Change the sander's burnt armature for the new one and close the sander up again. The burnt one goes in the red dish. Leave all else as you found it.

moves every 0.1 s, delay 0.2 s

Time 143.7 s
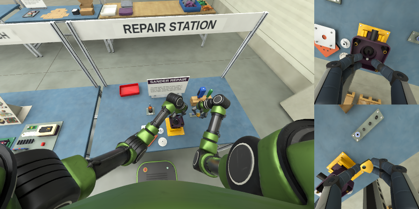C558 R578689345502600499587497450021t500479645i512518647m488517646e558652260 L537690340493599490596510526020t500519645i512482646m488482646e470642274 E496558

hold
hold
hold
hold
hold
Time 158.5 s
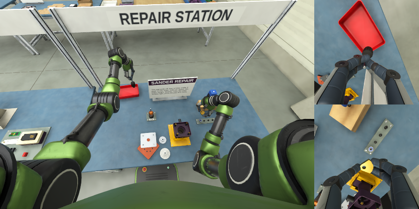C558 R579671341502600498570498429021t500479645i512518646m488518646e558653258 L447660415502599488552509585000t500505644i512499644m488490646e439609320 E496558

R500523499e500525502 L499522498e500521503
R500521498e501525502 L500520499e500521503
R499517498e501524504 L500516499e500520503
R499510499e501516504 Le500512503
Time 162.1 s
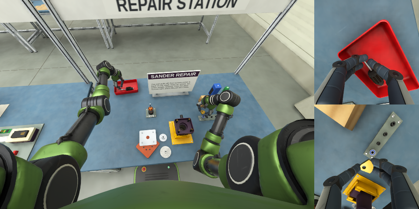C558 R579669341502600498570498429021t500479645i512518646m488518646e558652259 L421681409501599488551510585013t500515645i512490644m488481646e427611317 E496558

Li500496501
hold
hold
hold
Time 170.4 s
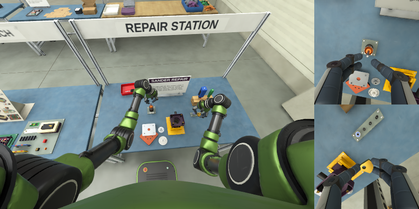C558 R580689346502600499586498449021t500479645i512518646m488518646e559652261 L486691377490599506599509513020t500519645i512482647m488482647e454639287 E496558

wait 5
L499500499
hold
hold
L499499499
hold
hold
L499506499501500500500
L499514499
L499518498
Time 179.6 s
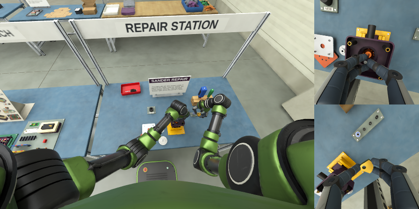C558 R579689346502600499586498449021t500479645i512518646m488517646e559652261 L540698339485599506598514513000t500507644i512493647m488501643e471643270 E496558

Lt500496498i500506497m500502499
Lt500501500i500499500m500499500
Lt500502500i500498500m500498500
Lt500503500i500497500m500497500
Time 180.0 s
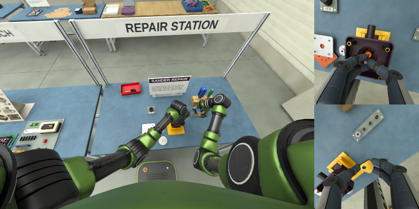C558 R579689346502600499586498449021t500479645i512518646m488517646e559652261 L540698339485599506598514513000t500508644i512492647m488500643e471643271 E496558

Lt500504500i500496500m500496500
R499499499 Lt500511501i500489500m500487502
Lt500508501i500491500m500486503
Lt500505501i500494500m500488503
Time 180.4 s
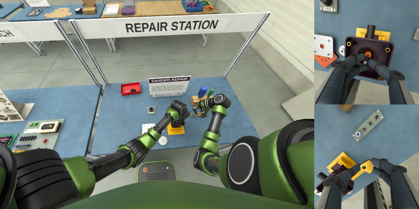C558 R579689346502600499586498449021t500479645i512518646m488517646e559652261 L540698339485599506598514513003t500512644i512488647m488497643e471643270 E496558

Li500499500
Lm500496501
hold
hold
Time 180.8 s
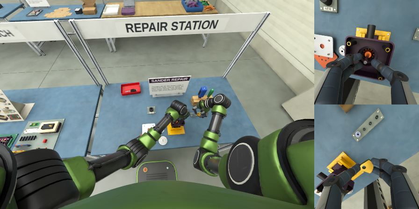C558 R579689346502600499586498449021t500479645i512518646m488517646e559652261 L540698339485599506598514513020t500519645i512482647m488482647e471643271 E496558

hold
L499498499
L499491499
L497483498
L486478495499501499500
L472478491498501497500
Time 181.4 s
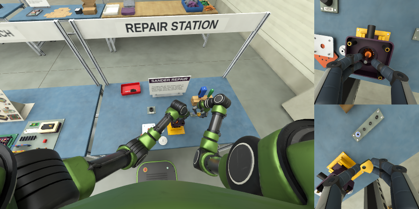C558 R579689346502600499586498449021t500479645i512518646m488517646e559652261 L540697339485599506598514513021t500519645i512482647m488482647e471643271 E496558

L456485487497502495500
L446494485496503494500
L442508484495503494500
L445520484495503495500
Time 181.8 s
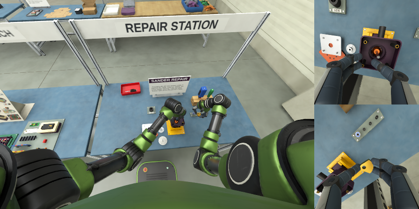C558 R579689346502600499586498449021t500479645i512518646m488517646e558652261 L530690337489599504599510511021t500519645i512482647m488482647e465646267 E496558

L457536487497502496500
L469547490
L480552494
L487550496
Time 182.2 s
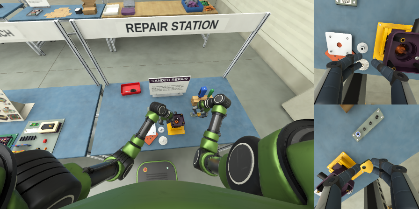C558 R580689347502600499586498449021t500479645i512518646m488517646e559652261 L513698332495600500600505508021t500519645i512482647m488482647e454650258 E496558

L493542497
L496533498
L498520498
hold
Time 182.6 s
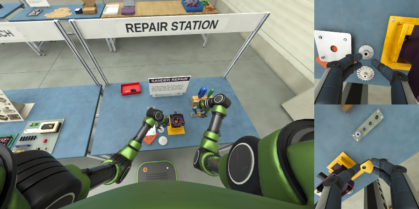C558 R580689347502600499586498449021t500479645i512518646m488517646e559652261 L509716331495600500600505508021t500519645i512482647m488482647e451651255 E496558

L500502499500500500500
hold
hold
L499499499
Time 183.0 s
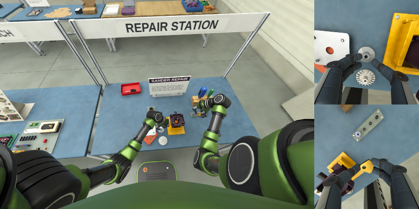C558 R580689347502600499586498449021t500479645i512518646m488517646e559652261 L509719331495600500600505508021t500519645i512482647m488482647e451651255 E496558

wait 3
L498507498
L497514498
L497519497
L498517499
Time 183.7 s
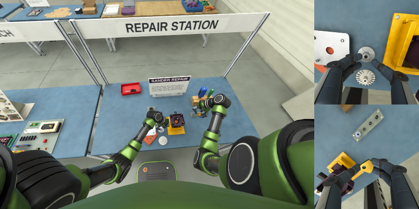C558 R580689347502600499586498449021t500479645i512518646m488517646e559652261 L508719331495600500600505508021t500519645i512482647m488482647e451651255 E496558

L499514499
L499511499
hold
hold
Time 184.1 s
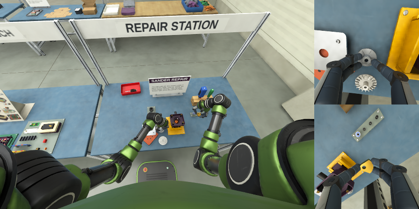C558 R580689347502600499586498449021t500479645i512518646m488517646e559652261 L508725331495600499600505508021t500519645i512482647m488482647e451651256 E496558

L499500499
Lt500496500i500505500m500504500
Li500506500m500505500
Lt500496500i500506500m500505500
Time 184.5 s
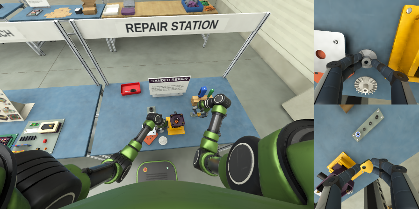C558 R580689347502600499586498449021t500479645i512518646m488517646e559652261 L508727330495600500600505508020t500519645i512482647m488482647e451651256 E496558

Lt500501500i500501499m500502500
Lt500496499i500504498m500503499
Lt500492497i500507497m500505498
Lt500488496i500509497m500508497
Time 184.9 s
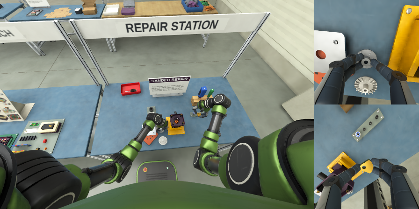C558 R580689347502600499586498449021t500479645i512518646m488517646e559652261 L508727331495600500600505508015t500517645i512485647m488485647e451651256 E496558

Lt500490496
Lt500490496i500508497m500508497
L499496499
L499490499
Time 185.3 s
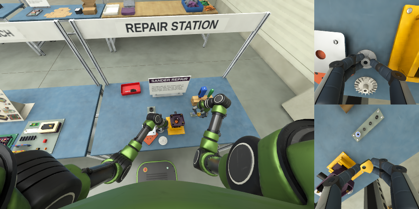C558 R580689347502600499586498449021t500479645i512518646m488517646e559652261 L508727330495600500600505508011t500515645i512487646m488486647e451651256 E496558

L499478499
L500466499
L500452499
L500443499
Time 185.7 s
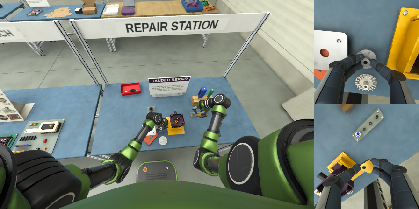C558 R580689347502600499586498449021t500479645i512518646m488517646e559652261 L508723330495600500600505508011t500515645i512487646m488486647e451651255 E496558

L500438499500500501500
L502438499
L513444499
L526453498
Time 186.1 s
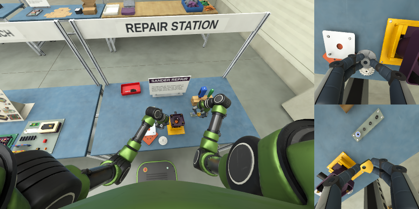C558 R580689347502600499586498449021t500479645i512518646m488517646e559652261 L508704331495600500600505508011t500515645i512487646m488486647e450652254 E496558

L541469498
L549484498
L549494498
L543498498
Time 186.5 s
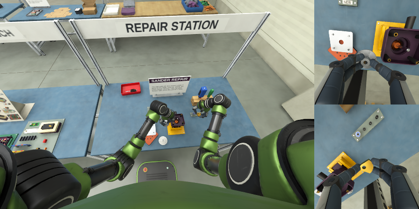C558 R580689347502600499586498449021t500479645i512518646m488517646e559652261 L520689330494600500600506508011t500515645i512487646m488486647e456650260 E496558

L527499498
L512499498
hold
hold
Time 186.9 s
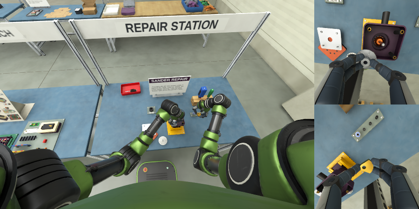C558 R579689346502600499586498449021t500479645i512518646m488517646e558652261 L531689330494600500600506508011t500515645i512487646m488486647e461648263 E496558

L499499499500500499500
hold
hold
hold
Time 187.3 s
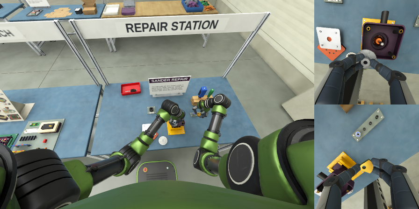C558 R580689347502600499586498449021t500479645i512518646m488517646e559652261 L531689330495600500600505508011t500515645i512487646m488486647e462648264 E496558

Lt500491497m500509497
hold
hold
L506500508
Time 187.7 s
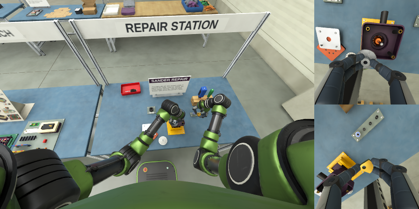C558 R579689347502600499586498449021t500479645i512518646m488517646e559652261 L531689330495600500600505508011t500515645i512487646m488486647e462648264 E496558

L513501518
L520501527
L520502528
L515504520
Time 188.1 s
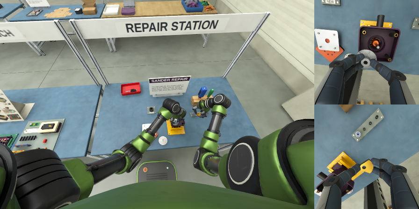C558 R580689347502600499586498449021t500479645i512518646m488517646e559652261 L535689335495600499600505508011t500515645i512487646m488486646e466646268 E496558

L508506510
L502508502
L499507499
L499505499
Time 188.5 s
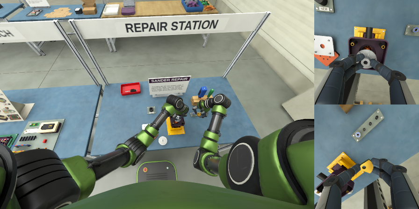C558 R579689346502600499586498449021t500479645i512518646m488517646e558652261 L539691340495600499600506508011t500515645i512487646m488486646e469643272 E496558

L499503499
hold
hold
hold
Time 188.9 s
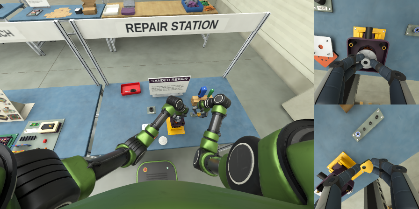C558 R579689346502600499586498449021t500479645i512518646m488517646e559652261 L539693340495600500600505508011t500515645i512487646m488486646e469643273 E496558

L498506499
L498513498
L498520498i500507498m500509496
L499521499
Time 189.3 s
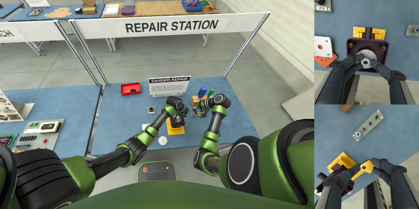C558 R579689346502600499586498449021t500479645i512518646m488517646e559652261 L539694340495600500600505508011t500515645i512487646m488486646e469643273 E496558

L499518499
L499515499
L499512499
L499510498
